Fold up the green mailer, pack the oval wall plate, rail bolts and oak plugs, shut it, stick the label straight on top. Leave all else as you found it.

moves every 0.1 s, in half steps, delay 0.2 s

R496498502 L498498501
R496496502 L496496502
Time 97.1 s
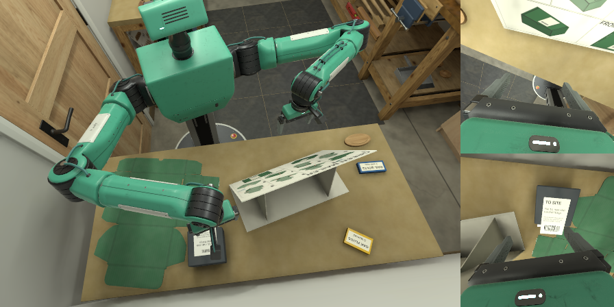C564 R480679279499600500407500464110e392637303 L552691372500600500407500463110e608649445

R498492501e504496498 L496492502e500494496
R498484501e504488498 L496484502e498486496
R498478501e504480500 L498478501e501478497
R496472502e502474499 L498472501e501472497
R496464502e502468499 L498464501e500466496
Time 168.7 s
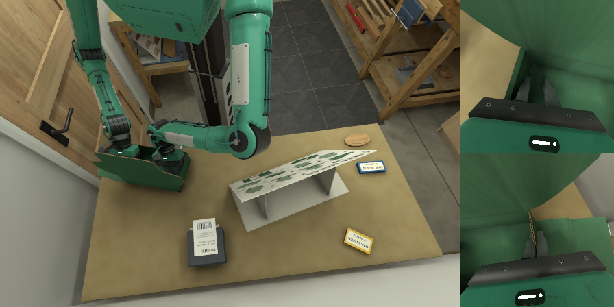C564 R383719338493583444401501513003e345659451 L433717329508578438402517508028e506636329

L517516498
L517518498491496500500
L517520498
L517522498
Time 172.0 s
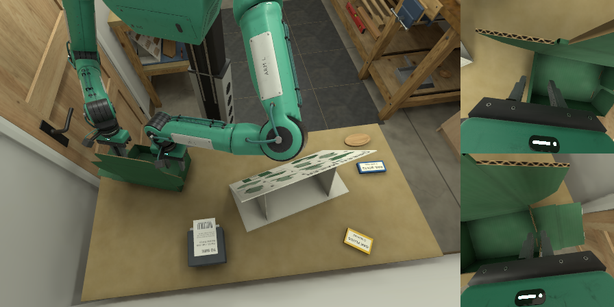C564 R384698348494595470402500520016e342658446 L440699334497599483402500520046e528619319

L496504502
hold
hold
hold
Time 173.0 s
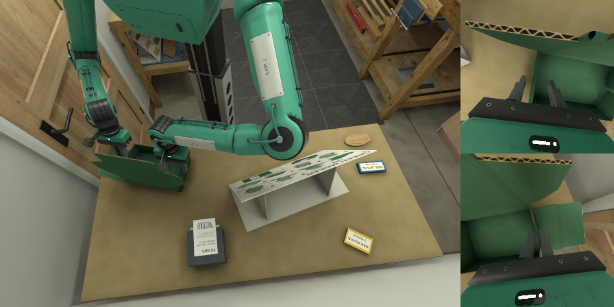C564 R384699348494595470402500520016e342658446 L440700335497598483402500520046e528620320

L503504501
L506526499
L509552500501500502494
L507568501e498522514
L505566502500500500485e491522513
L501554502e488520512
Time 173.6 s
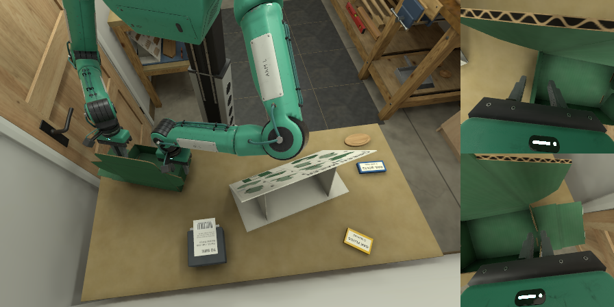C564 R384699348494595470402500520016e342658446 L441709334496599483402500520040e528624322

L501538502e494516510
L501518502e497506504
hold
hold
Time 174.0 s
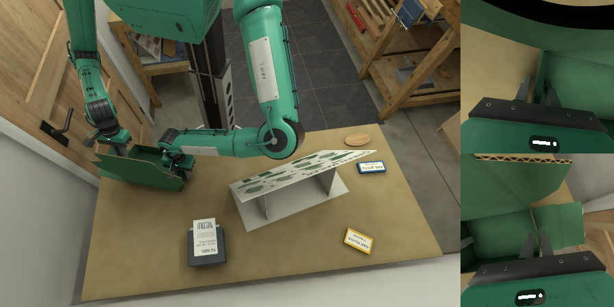C564 R384699348494595470402500520016e342658446 L441718334497599483402500520030e527627324

L501498502498500501470
hold
L501500502
hold
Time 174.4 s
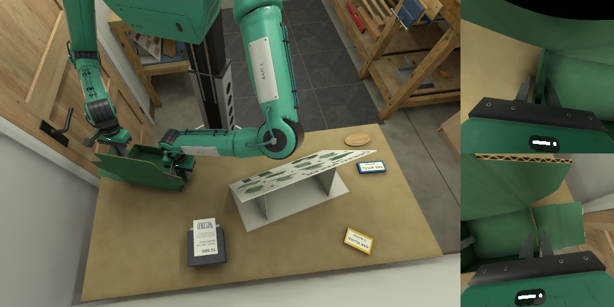C564 R384699348494595470402500520016e342658446 L441718334496598483402500520009e527627324

hold
hold
L516500501500496500500
R507498496503498501517 L535500498500492500500
R534494474516488497500 L564500498500486500500
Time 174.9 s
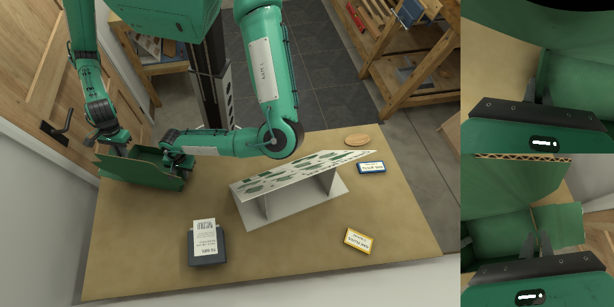C564 R384699348494595470402500520016e343658446 L442718334496598483402500519009e528627324

R563490447531476491500 L584500494500480500500e569484513
R574488428539468488500 L597500493500476500500e577478516
R562494427539468488500 L590500493500476500500e573478517
R504512445526478489500 L571500499500482500500
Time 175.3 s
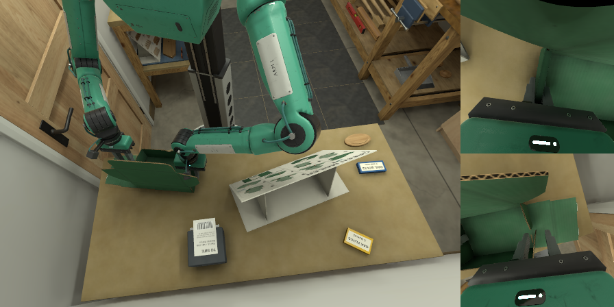C564 R394698339502599487400503506033e349659426 L458718333498598482400499506009e541624327

R442530464512490492500 L545500500502488499500
R405546480504498494500 L520510504
R405556484500500496500 L504518505
R432574489 L501520506
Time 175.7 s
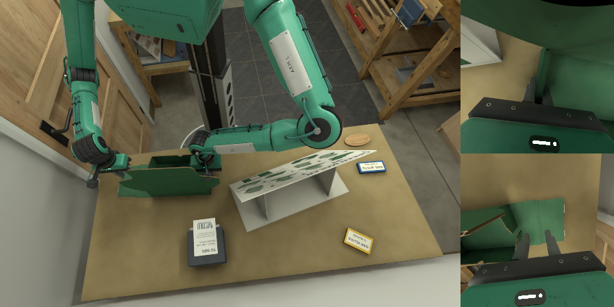C564 R384705329510600501401510496033e348655415 L468718331500598482400500496009e550622330

R464584491499500498500
R487568497
R497538499
R501514502
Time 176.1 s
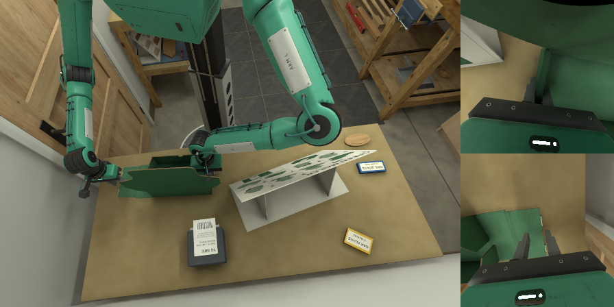C564 R377720327511599501401511496033e347655416 L468718331500598482400500496009e551622330

hold
hold
R506504504500496500500 L501522506
R513502505500494500500 L501524506
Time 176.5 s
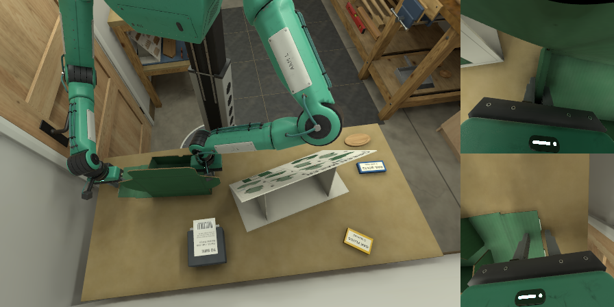C564 R377720327510599500401510496032e348656416 L468718331500598482400499496009e551622330

R521502506
R525502506
R520500504499498498500
R513500503496498497500
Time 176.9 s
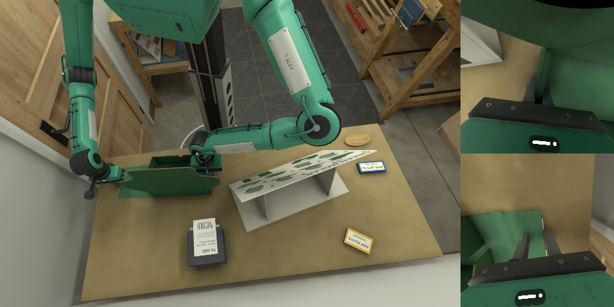C564 R379720328509600501401509493034e348656416 L468719331501599483400500496009e550622330

R511498504484500495500
R511496504473500491500
R512492501471506487500
R512490501477512485500
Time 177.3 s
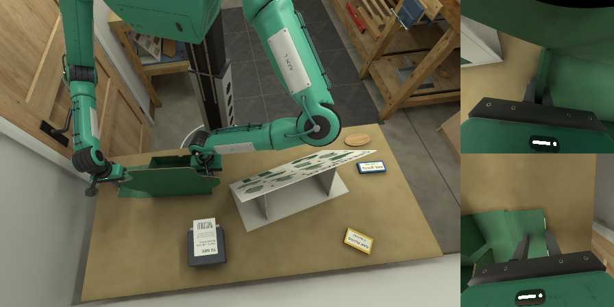C564 R379720328511599490401510492035e347657422 L468719331501599483400500496009e550622330

R513486500485508478500
R514482502494500474500
R516478501498496474500
R519474502501496479500
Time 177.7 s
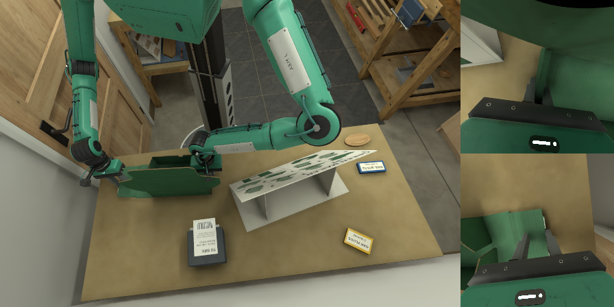C564 R379718328522595478402521495035e345658429 L468719332501599483400500496009e550622330

R524470504505494488500
R529470504509494496500
R533470504513494500500
R537474502516496505500
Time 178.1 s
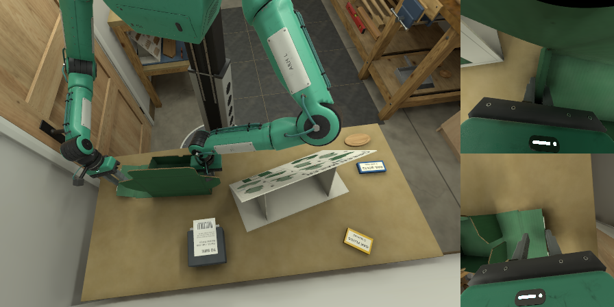C564 R382711328529594482404529494034e344657428 L469719332501599483400500496009e550622330

R534476501509498509500
R530482503501500511500
R533496504495500512500 L500516504
R533512504492502515500 L500512504
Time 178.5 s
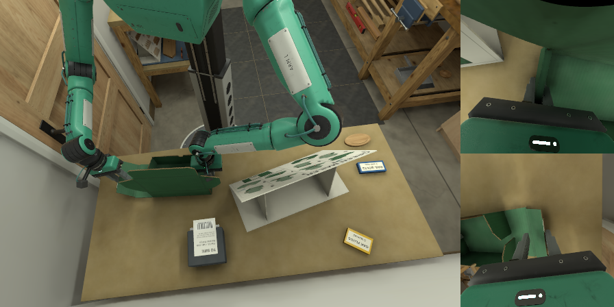C564 R387707328523596488403523495033e346657423 L469719332500599483400500496009e550622330

R526528503489504523500
R513536505490506529500
R505526506493504521500
hold
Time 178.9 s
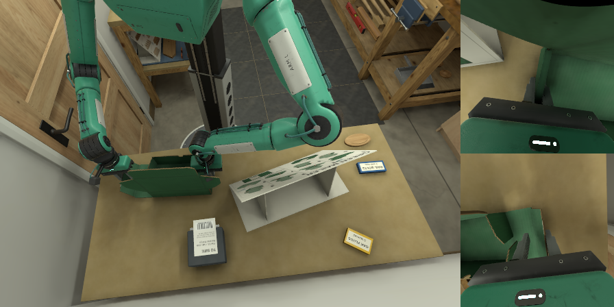C564 R391712328508598481400507496033e350659424 L469719332500599483400500496009e551622330

hold
R501500502500502500467
hold
hold
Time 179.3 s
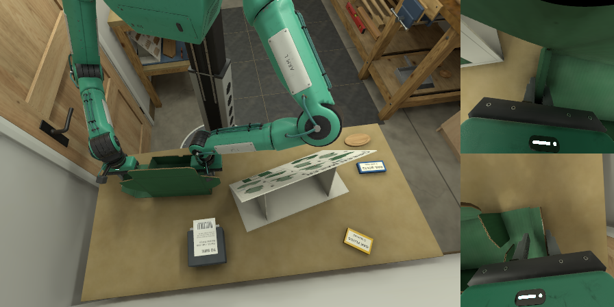C564 R391714328504598480400503497019e351659424 L469719332500599483400500496009e551622330

hold
hold
hold
R498486501499500503500
R503472501498500505500
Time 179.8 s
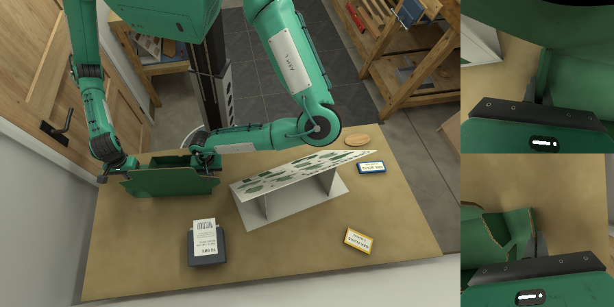C564 R392714329505598480400504497003e351659424 L468719332500599483400499496009e550622330

R512458501499500512500
R521450503498500514500
R535446503499500516500
R548448503498500519500
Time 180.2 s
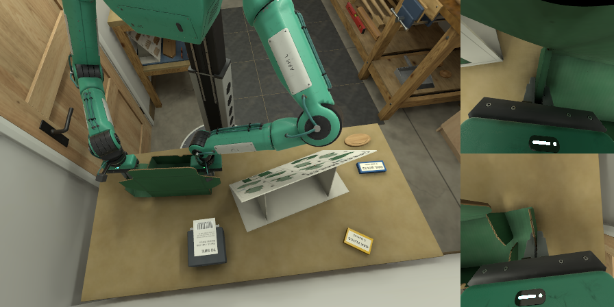C564 R394707329499598480400498497002e352659422 L468719332500599483400499496009e551622330

R557458503499500521500
R558470505498500523500
R555480504498500523500e541498457
R548488503498500519500
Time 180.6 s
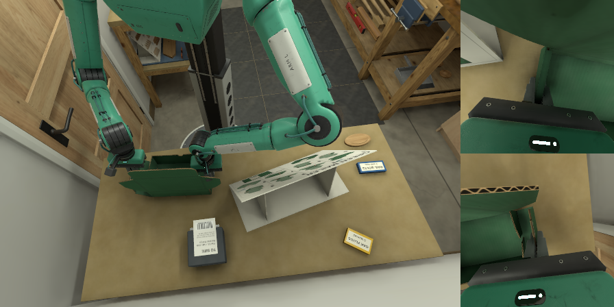C564 R403698329485597479401484497002e359660414 L468719332500599483400499496009e551622330

R534494501499500512500
R521496503499500507524
R510498502
hold
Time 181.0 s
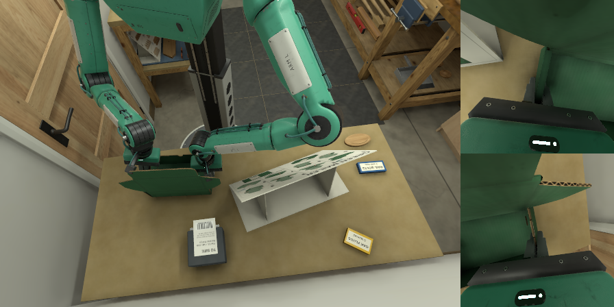C564 R411696329472594479404471497002e365659408 L468719332500599483400499496009e551622330

hold
R504502503499500498516
R530510501493506495500
R553518499488510490507
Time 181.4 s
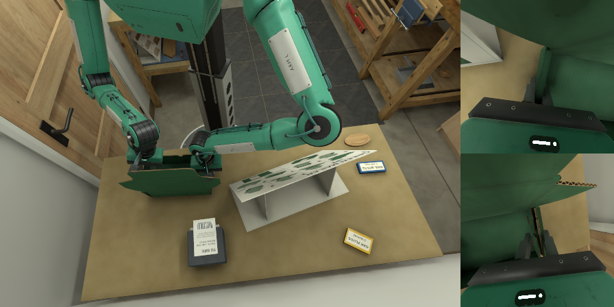C564 R412696329472594479404471497036e366659408 L468719332500599483400499496009e551622330

R551520499484506486500
R535516498480498483500
R523516497480494481500
R518516496479492479494
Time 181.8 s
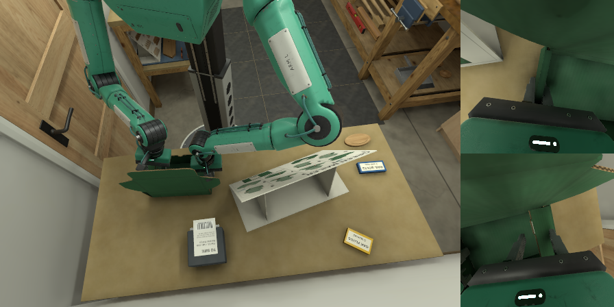C564 R422700329479593469402479504050e370662412 L468719332500599483400499496009e550622330

R518518496480494483500
R518516496483496488494
R518518496486496494500
R514520497489498496494
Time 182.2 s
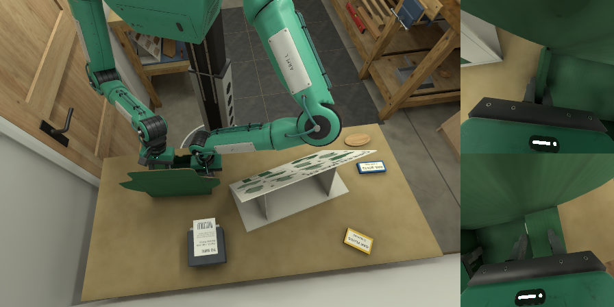C564 R426703328491590456400491502038e368663419 L468719332500599483400499496009e550622330

R508524498492498497500
R505526497493500499500
R497530495497502504500
R495534494499504507500
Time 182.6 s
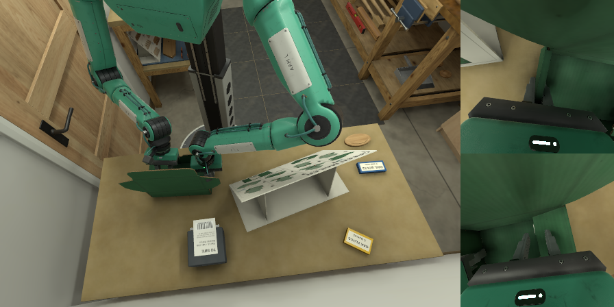C564 R428708327492587450400492501032e369664421 L468719332500599483400499496009e550622330

R488536493502506508500e509498487
R483534493504506512500
R471530492504506513500
R463528494504506512500
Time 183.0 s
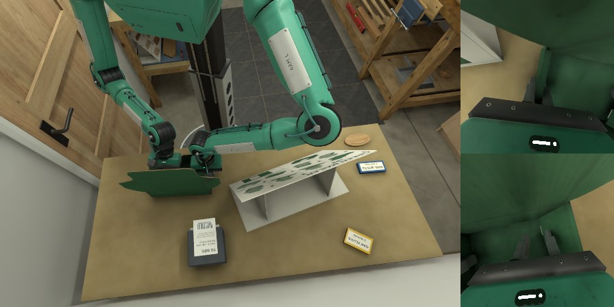C564 R426715325485586452401485505032e371664419 L468719332500599483400499496009e550622330

R464518495
R465512497
R467510496
R465510497501502502500
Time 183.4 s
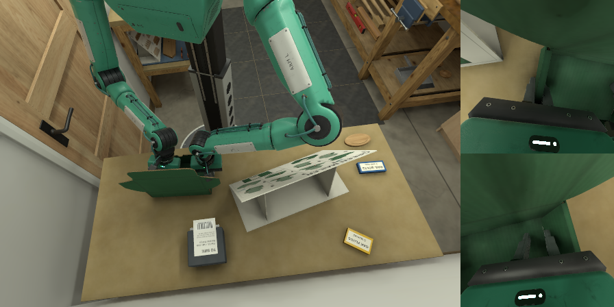C564 R422717325480586453402481507029e371664419 L468719332500599483400499496009e550622330

R465510497
R468510498
hold
hold
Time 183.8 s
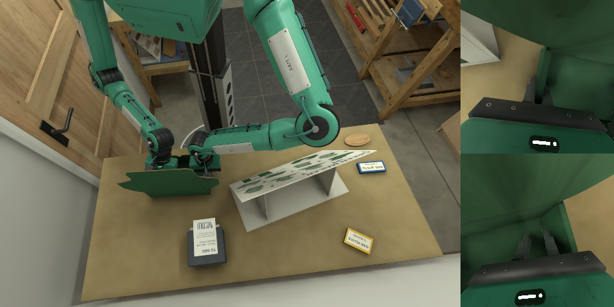C564 R420717324481586453402482507028e369664419 L467719331500599483400499496009e549622330

hold
hold
hold
hold
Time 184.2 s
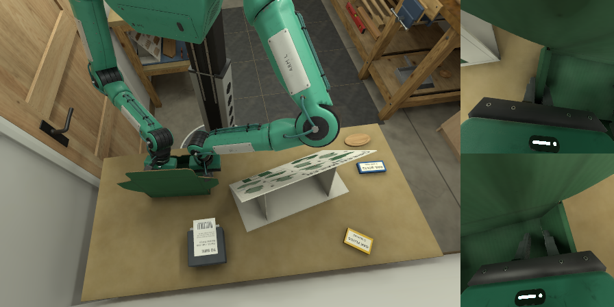C564 R419717324480586453402482507029e369664419 L467719331500599483400499496009e549622330

hold
R470512497497500504500
R463512498493500504500
R463512498486502503500
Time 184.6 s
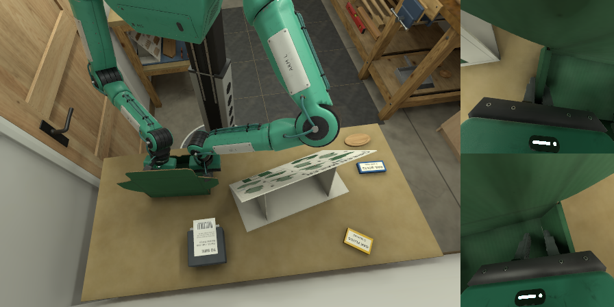C564 R419717324480586453402482507028e368664420 L467719331500599483400499496009e549622330

R470512497479502502500 L513510505
R479510497472502503500
R480510496471502501500
R481512498480502501500
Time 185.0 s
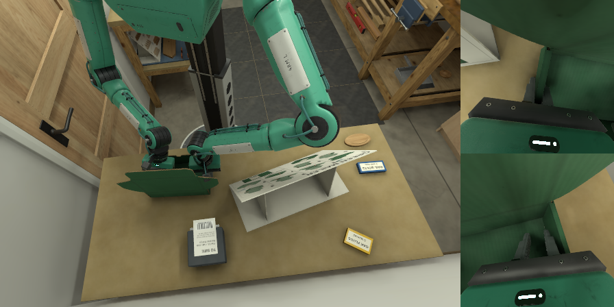C564 R417718324481580443402483509029e366664425 L467719331500599483400499496009e549622330

R481516498e490500507
R482520500e491500504
R482520500
R482520500
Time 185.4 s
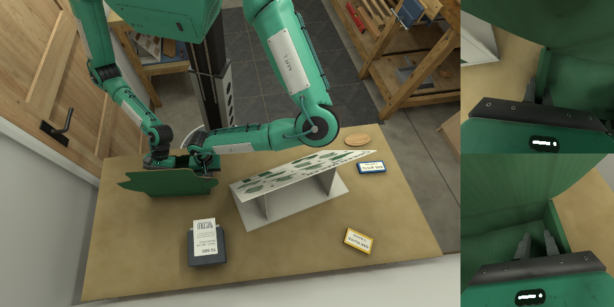C564 R417718324480575437402482509029e365664426 L467719331500599483400499496009e549622330

hold
hold
hold
L500500500500500500500
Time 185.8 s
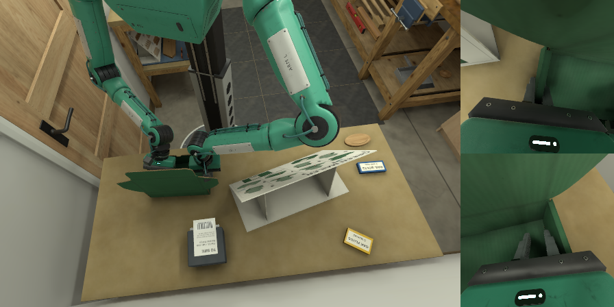C564 R417718324480575437402482509029e365664426 L467719331500599483400499496009e549622330

hold
hold
R482520500
L496498502
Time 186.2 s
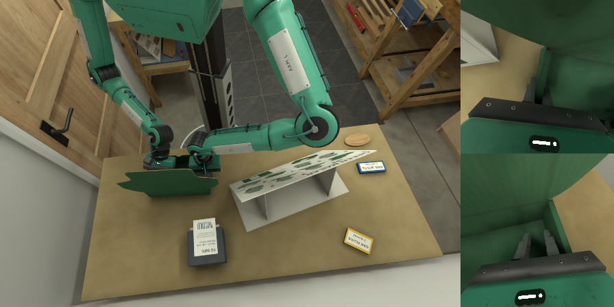C564 R417718324480575437402482509029e365664426 L467719331500599483400499497009e549623330

hold
hold
hold
hold
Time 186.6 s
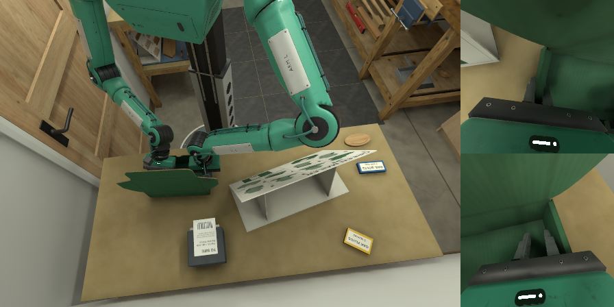C564 R417718324480575437402482510029e365664426 L467719331500599483400499497009e549623329

L496498502500500500500
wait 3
L497498504500500500523
hold
hold
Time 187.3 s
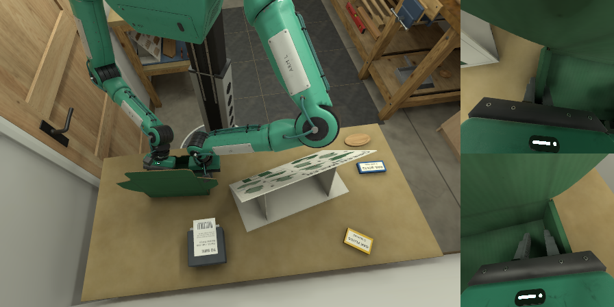C564 R416718324480575437402482510029e365664426 L467719331500599483400499497014e549623329

hold
R496510506497498495500 L498490501500498500500
R520482517513492485500 L506464504
R535454530529486477500 L509438505
